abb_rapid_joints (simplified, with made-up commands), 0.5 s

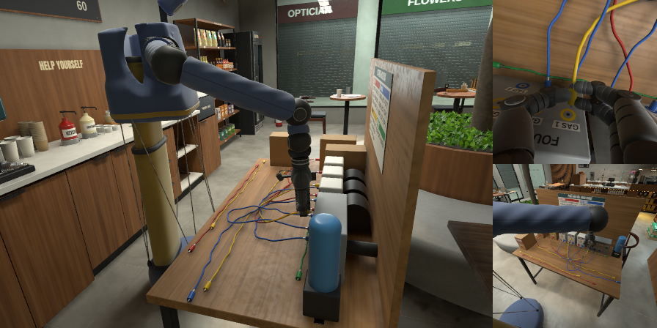R joints 78 73 -101 77 -63 0 12, 685 -785 105, 6 -2 -100, 13 99 -1, 4, tips 0 -18 160, 15 7 161, -15 10 162. Torso joints 916. Base. Camera 543 -1743 637, -5 94 -34, 100 4 -5
MoveAbsJ [78.2,72.8,-101.3,76.8,-63.5,-0.3,12.0], v10, fine, tool0;
g_MoveTo 3.6;
Set_thumb [0.0,-17.6,160.2];
Set_index [15.2,7.4,161.5];
Set_middle [-15.2,9.6,162.1];
Set_torso [916.3];
Set_base [0.0,0.0,0.0];

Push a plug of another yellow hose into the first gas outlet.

MoveAbsJ [80.2,76.6,-99.7,82.7,-67.0,-1.8,13.5], v100, fine, tool0;
g_MoveTo 0.0;
Set_thumb [0.0,4.9,144.7];
Set_index [15.2,-10.3,149.6];
Set_middle [-15.2,-12.2,148.8];
Set_base [0.1,0.0,0.0];
